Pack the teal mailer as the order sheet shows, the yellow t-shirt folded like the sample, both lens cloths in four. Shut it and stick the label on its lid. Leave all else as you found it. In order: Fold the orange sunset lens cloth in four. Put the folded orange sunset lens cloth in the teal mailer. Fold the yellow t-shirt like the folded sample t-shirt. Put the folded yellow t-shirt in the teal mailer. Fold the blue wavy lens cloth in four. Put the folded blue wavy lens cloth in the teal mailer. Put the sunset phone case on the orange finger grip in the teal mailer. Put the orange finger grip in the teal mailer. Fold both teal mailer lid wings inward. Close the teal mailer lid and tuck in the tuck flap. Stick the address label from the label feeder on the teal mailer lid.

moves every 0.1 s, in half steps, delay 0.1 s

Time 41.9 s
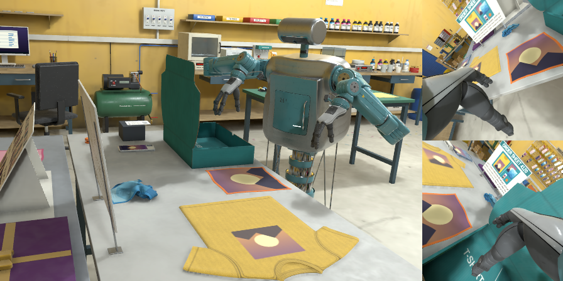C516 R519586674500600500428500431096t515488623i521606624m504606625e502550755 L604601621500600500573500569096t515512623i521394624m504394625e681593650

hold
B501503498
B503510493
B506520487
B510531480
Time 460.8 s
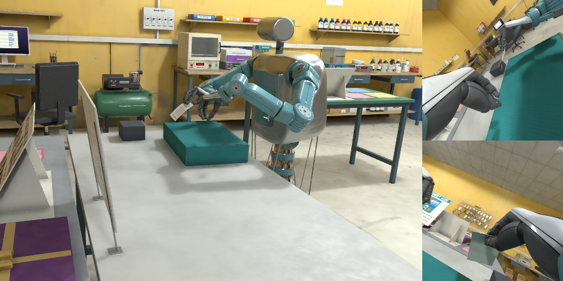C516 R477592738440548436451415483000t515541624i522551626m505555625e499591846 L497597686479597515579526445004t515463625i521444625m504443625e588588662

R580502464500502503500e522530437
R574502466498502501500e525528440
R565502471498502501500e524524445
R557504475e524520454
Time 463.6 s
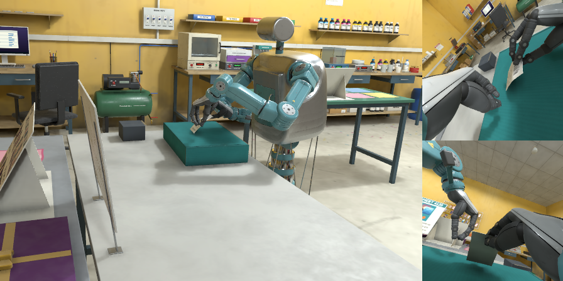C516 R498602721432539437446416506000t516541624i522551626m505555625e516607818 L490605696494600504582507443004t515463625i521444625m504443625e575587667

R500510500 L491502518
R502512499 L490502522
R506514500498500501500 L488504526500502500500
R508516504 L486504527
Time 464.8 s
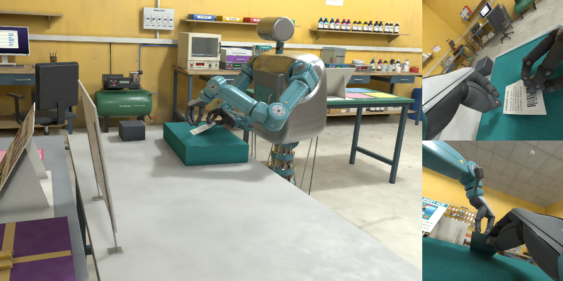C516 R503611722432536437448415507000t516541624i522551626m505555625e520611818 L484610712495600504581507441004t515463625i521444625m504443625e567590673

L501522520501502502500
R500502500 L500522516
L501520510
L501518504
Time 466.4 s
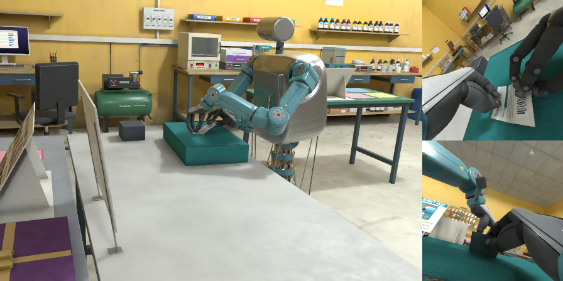C516 R503612723431536437449414507000t515539625i522552626m505555625e520611818 L484618716494600504580507440004t515462624i521444625m504443625e569595676

R504498502t501498500i500503500m500504500e495496497 Lt500501500
R507494505502500499500t501493500i500511500m500507500
R511492507502500496500t501493499i500509500m500505500
R516488510502500496500t502495499i500506500m500502500
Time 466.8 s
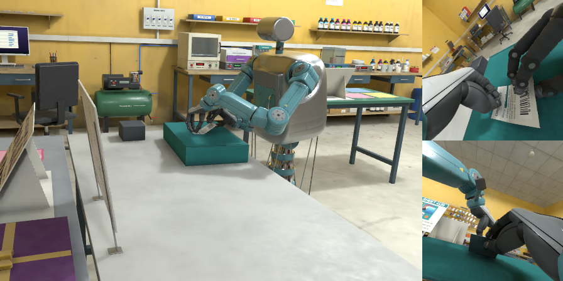C516 R503611723431536437448415507013t514532625i521558626m504561625e519611818 L484618716494600504580507440004t516463624i521444625m504443625e569595676

R522486513502500496500
R521486516502500493500t503501499
R520488517504500492500t502502499 Lt498502501
R514488517504500492500t501503499
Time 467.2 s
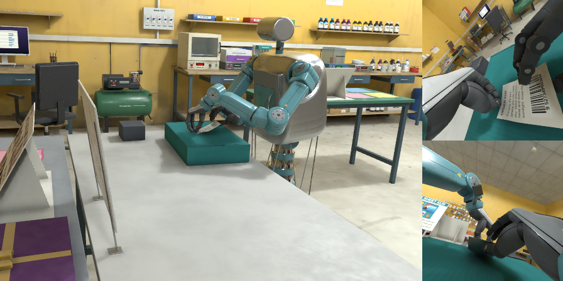C516 R507608726433540437445417506018t516529624i521562626m504562625e520612819 L484618716494600504580507440003t516462624i521444625m504443625e569595676

R510490515504500492500
R505494509t500502500
R500498503500500497500
hold
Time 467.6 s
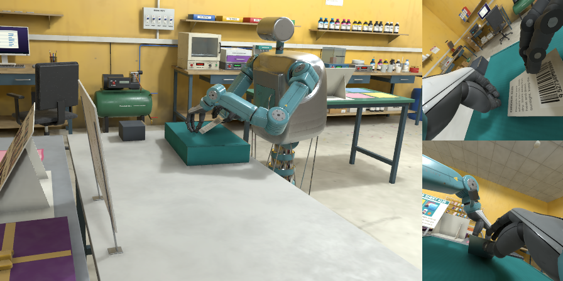C516 R510607728435544438441419504016t516531624i521562626m504562625e520612821 L484618716494600504580508440003t515462624i521444625m504443625e569595676

Lt499503501
R500502500t499501501
hold
Rt499501501
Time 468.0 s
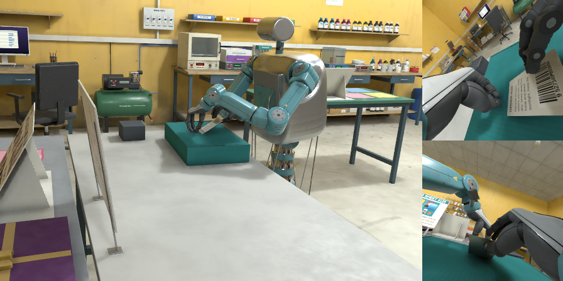C516 R510607728435544438441420504015t516532624i521562626m504562625e520612821 L484618716494600504580508441003t515462624i521444625m504443625e569595676

R500502500
Rt499500500
Lt499504500
hold
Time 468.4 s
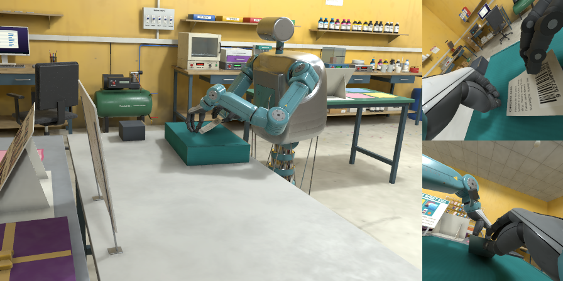C516 R510607728435544438441420504014t515532625i521562626m504562625e520612821 L484618716494600504580508440003t515462624i521444625m504443625e569595676

hold
Rt500499500
L500500500
L503494500t499503501
L504486502
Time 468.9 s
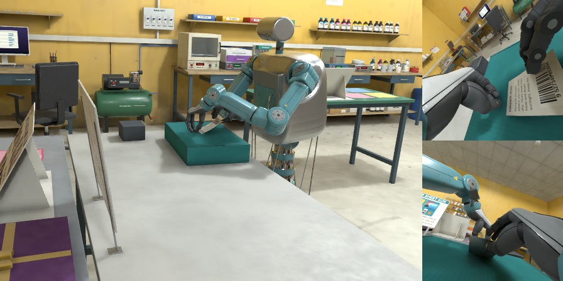C516 R510607728435544438441420504015t515531625i521562626m504562625e520612821 L484618716494600504580507441005t515464624i521444625m504443625e569595676

L505478503t500500501
Rt500500499 L505478503t500498500
L504482502t501497500
L501488502
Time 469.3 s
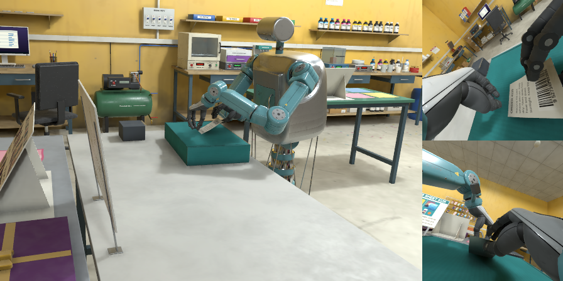C516 R510607728435544438441420504015t515531624i521562626m504562625e520612821 L485614717494600504580507441006t515465625i521444625m504443625e568594675

Rt501500500 L501494502
hold
L500500500
hold
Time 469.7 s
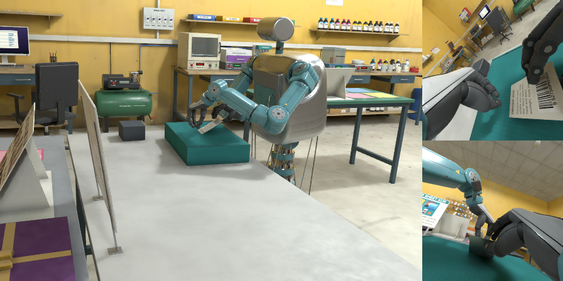C516 R510607728435544438441420504015t515531624i521562626m504562625e520612821 L486613717494600504580508440004t515463625i521444625m504443625e568593675

hold
R497500497 L496500498 B498500500
R493500495t500500501 L492500496 B496500500
R489500496 L489500496 B494500500
R485500495 L485500495 B492500500
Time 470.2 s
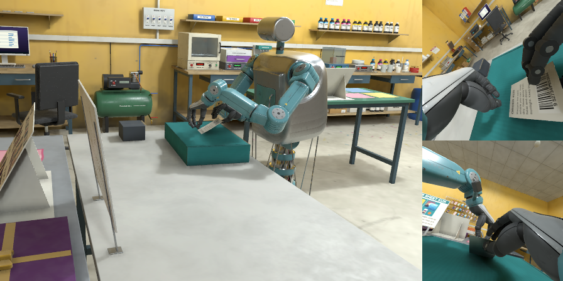C516 R510607728435544438441420504016t515531624i521562626m504562625e521612821 L485613717494600505580507440004t515463625i521444625m504443625e568593676

R479500494 L479500491 B490500500
R477500491e487490498 L477498491 B488500500
R474500491e486488496 L475500489 B486500500
R472500489e489490496 L472500489 B485500500
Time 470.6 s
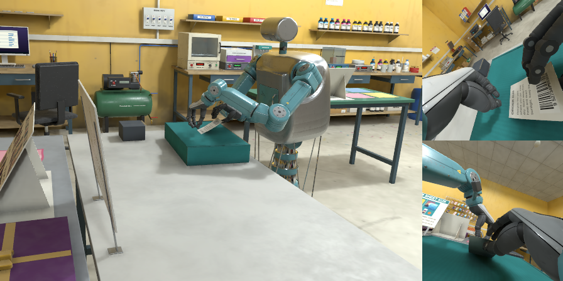C516 R509607728435544438441420504015t515531625i521562626m504562625e523611823 L485613717494600504580507440004t515463625i521444625m504443625e569592678

R471500488t499500499e490492498 L471500488 B485500500
R471500488e490490498 L470500489 B485500500
R471500488 L470500489 B485500500
R472500489 L472500489 B486500500
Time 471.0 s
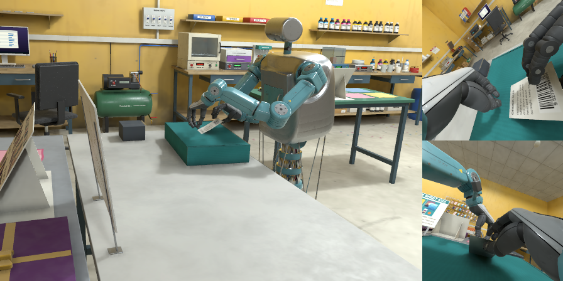C516 R510607728435544438441420504015t515532624i521562626m504562625e527609825 L485613717494600505580507440004t515463625i521444625m504443625e571590683

R475500489 L477500491 B487500500
R477500491 L478500490 B489500500
R481500493 L481500493 B491500500
R485500495t501500500 L485500495 B492500500
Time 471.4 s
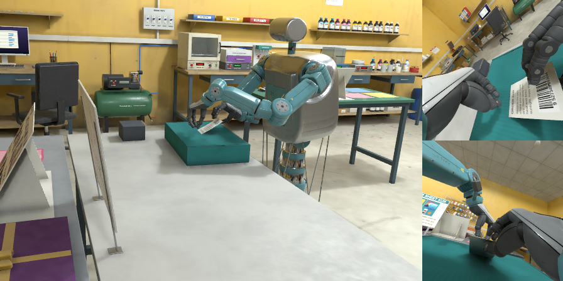C516 R510607728435544438441420504015t515531624i521562626m504562625e531608826 L485613717494600504580507440004t515463625i521444625m504443625e573588687

R489500496t501500501 L489502496 B494500500
hold
hold
Rt500501500 L499500498
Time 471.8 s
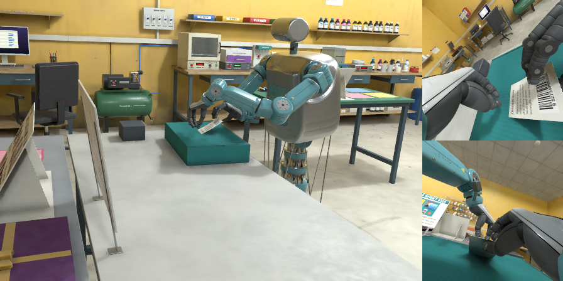C516 R510607728435544438441420504016t515531625i521562626m504562625e533607827 L486613717494600504580507440004t515463625i521444625m504443625e574586689

R500500500
L500498500
hold
hold
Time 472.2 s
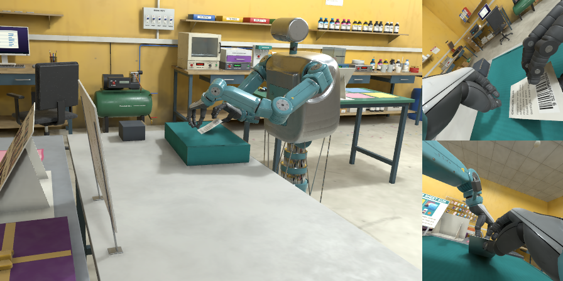C516 R509607728435544438441420504015t515532625i521562626m504562625e533607827 L485613717494600504580507440004t515463625i521444625m504443625e574586689

hold
R500504500502500496500 L504498502
R501508502502500490500 L508498504500502500500
R503510500504500486500 L512498505
R503512500505500485500t499500499 L514498507500502500500
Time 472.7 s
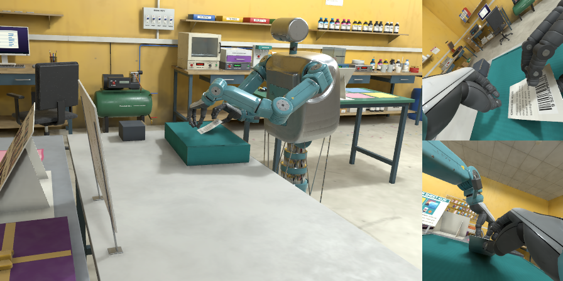C516 R509608728436546438439421504015t515532625i521562626m504562625e533607827 L486613717494600504580507440004t515463625i521444625m504443625e574587688

R503512500507500484500 L515498508500502500500
R501512502507500484500 L516498510
R501510502505500485500t500499500 L516498510500504500500
R503510500504500486500 L515498508
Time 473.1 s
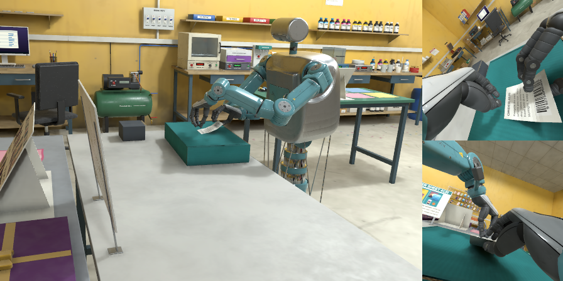C516 R510611729442555440430428501015t515532624i521562626m504562625e534608827 L489612719494600504579508439004t515463625i521444625m504443625e576588687

R502510499504500486500 L511502507
R500508500505500485500 L511506507500502497500
R500508500504500486500 L511510507
R500506500504500489500e496496498 L509510508500502500500
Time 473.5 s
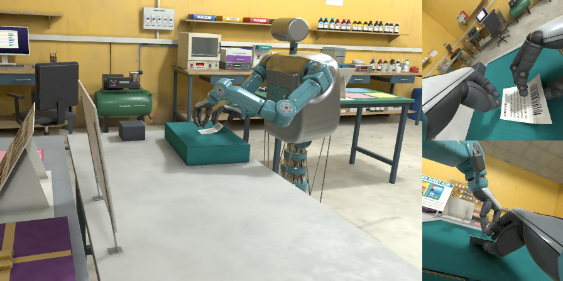C516 R511613729449564442422437498015t515532624i521562626m504562625e535609827 L492613720494600504578507437004t515463625i521444625m504443625e577589687

R500506500504500492500 L508512506
R498504501502500493500 L505512503
R500504500502500496500t501500501 L504514502
L501512502
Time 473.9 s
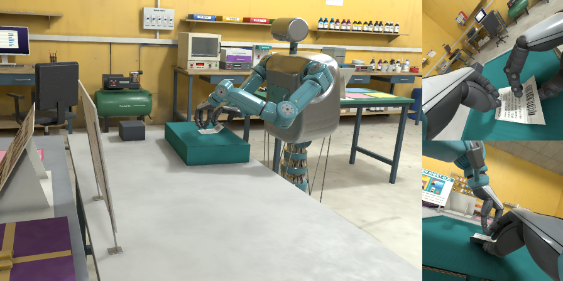C516 R511615729454569444418443497015t515531624i521562626m504562625e534608827 L494615722494600504577507437004t515463625i521444625m504443625e579591686

R500500500 L501512502
L500512500
L500512500
L500510500
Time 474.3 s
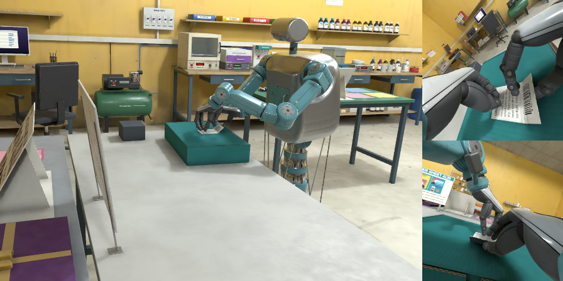C516 R511615729454569444418443497015t515532625i521562626m504562625e534608827 L494617722495600504577507437004t515463625i521444625m504443625e580592687

L500510500
L500512500
Rt500500499
hold
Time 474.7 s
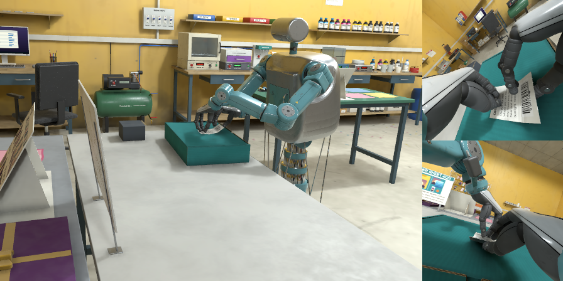C516 R511615729454569444418443497015t515532625i521562626m504562625e534608827 L494619722494600504577507437004t516462625i521444625m504443625e580592687

Lt499501499
hold
hold
Lt499501500
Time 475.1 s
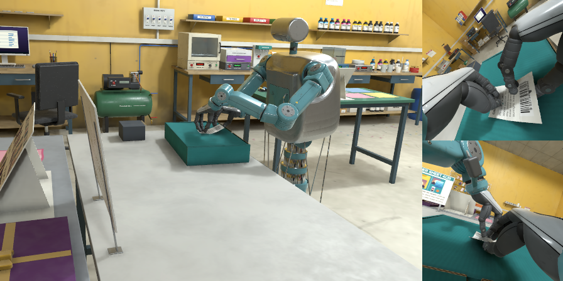C516 R511615729454569444418443497015t516532624i521562626m504562625e534608827 L494619722494600504577507437004t515462624i521444625m504443625e580592687

hold
Rt499500500 Lt499501501
hold
hold
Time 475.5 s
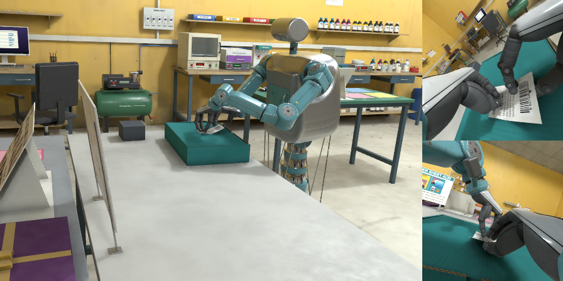C516 R511615729454569444418443497015t516531624i521562626m504562625e534608827 L494619722494600504577507437004t515463624i521444625m504443625e580592687

Rt499500501 L500506500
R497500500
hold
hold
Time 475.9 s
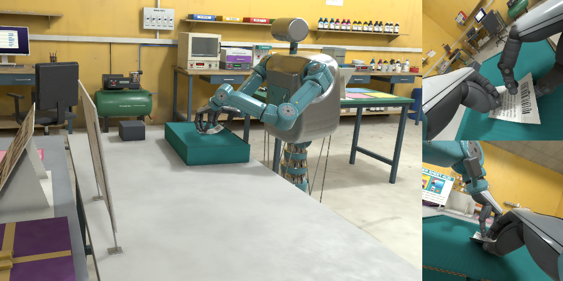C516 R511615729454569444418443497016t515531625i521562626m504562625e534608827 L494619722494600504577507437004t515463624i521444625m504443625e580592687

R498500501
hold
Rt499500499
Lt499502501
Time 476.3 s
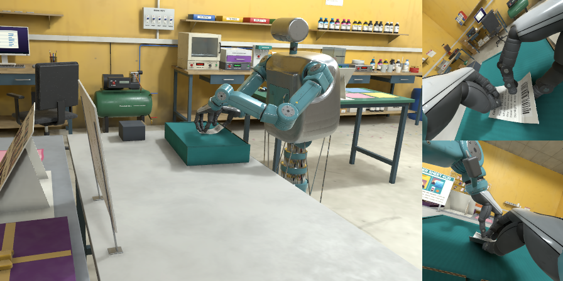C516 R511615729454569444418443497016t515531625i521562626m504562625e534608827 L494619722494600504577507437004t515463624i521444625m504443625e580592687

R500502500502500496500t499501499 L500508500
R500502500502500493500 L499510498
R500502500504500489500 L499512498
R502504499504500489500
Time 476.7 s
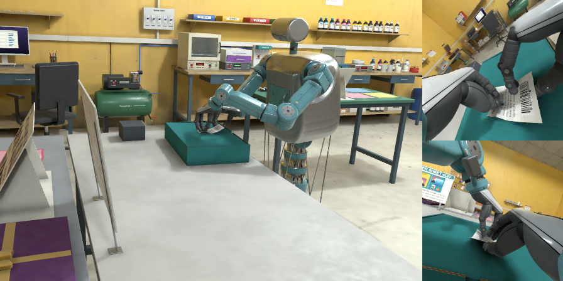C516 R511615729457571445416446496015t515532624i521562626m504562625e534608827 L494619722494600505577507437004t515463625i521444625m504443625e580592687

R503504500504500489500 L499514498
R503502500504500489500
R504502502502500490500t501499500
R506500500504500492500
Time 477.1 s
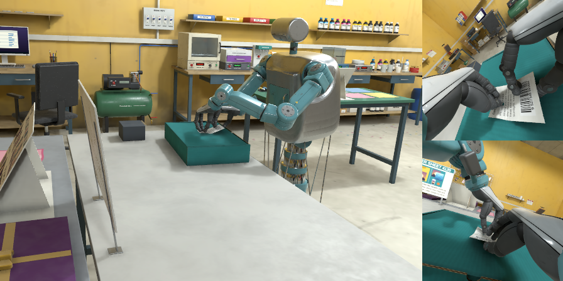C516 R512616729463576447412453495014t514532624i521562626m504562625e535608826 L494619722494600505577507437004t516463625i521444625m504443625e580592687

R504502502504500492500t501500500
R504500502502500493500
R504502502502500493500 Lt498502500
R503502500
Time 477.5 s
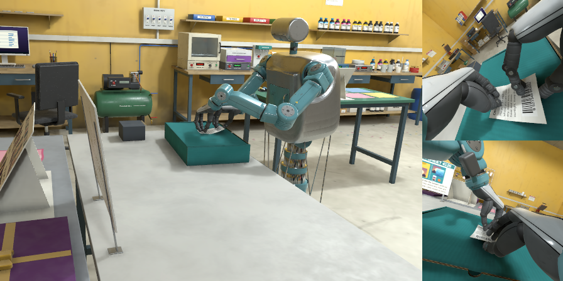C516 R513616730467579448409458494015t515532624i521562626m504562625e535608825 L494619722494600505577507437004t516463625i521444625m504443625e580592687

R503502500502500496500
R501502502502500496500
hold
hold
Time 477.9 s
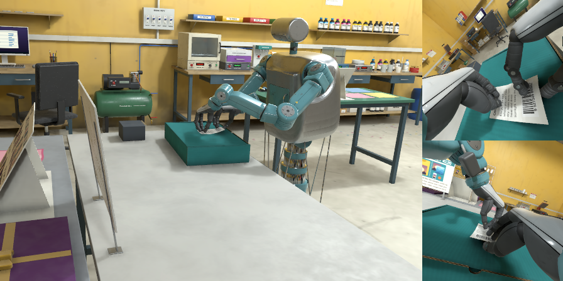C516 R514616730469580449408461494015t515532624i521562626m504562625e535608825 L494619722494600504577507437004t516463624i521444625m504443625e580592687

R504498502i500497499m500499500e496496498
R510494502t500504500i500494499m500495500 L502510499t498501500
R511490504i500495500
R510488505 L499508498
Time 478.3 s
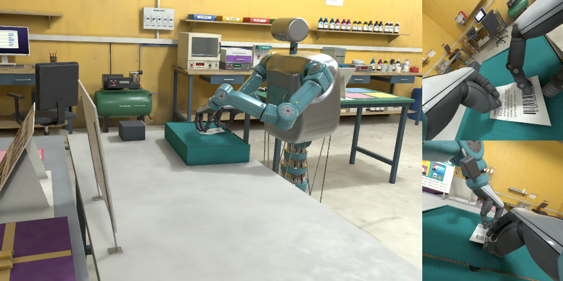C516 R515615730469580449408461494010t515534624i521558625m504559625e535608825 L494619722494600504577507437004t515463624i521444625m504443625e580592687

R502484512504498499500t500499500i499500500m499500500 L499506498
R491482518512494498500t500504499i499497499m500498499
R482480528520488499500t500500501i500499500m500501500
R478480539526486499500t500502500i500497500m500499500
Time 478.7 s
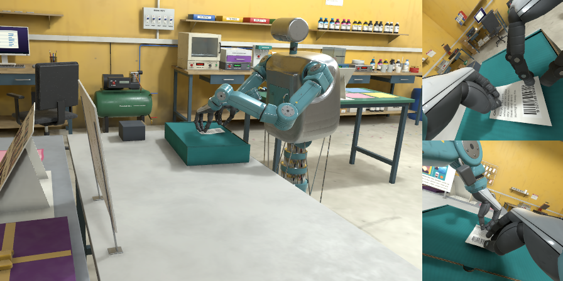C516 R516612733470582451408461491006t515535624i521556625m504557625e534607826 L494619722494600504577507437004t515463624i521444625m504443625e580592687

R475482545527484498500t500505498i500496498m500498499e461470531
R477488544527484498500t500501500i500501500m500499500e462470532
R472494542526486496500e468474533 Lt498501501
R468502540525488495500m500501501e473478530
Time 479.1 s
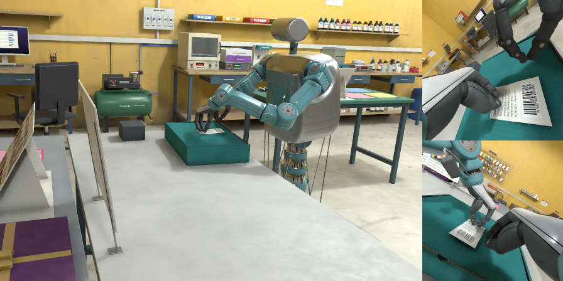C516 R511609743477591466410467472001t515539623i521554625m504556625e526602832 L494619722494600505577507437004t515463624i521444625m504443625e580592687

R461508541523490493500e476478534
R458510541523490493500
R459512538523490493500
R462514532520490496500
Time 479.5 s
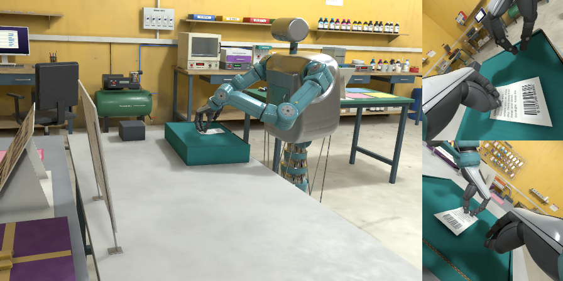C516 R504611753483597481411477460004t515537624i521556625m504556625e521597839 L494619722494600505577507437004t515463625i521444625m504443625e580592687

R468516524516492497500 Lt498501500
R476516518513496497500
R485518510509498498500
R492520506
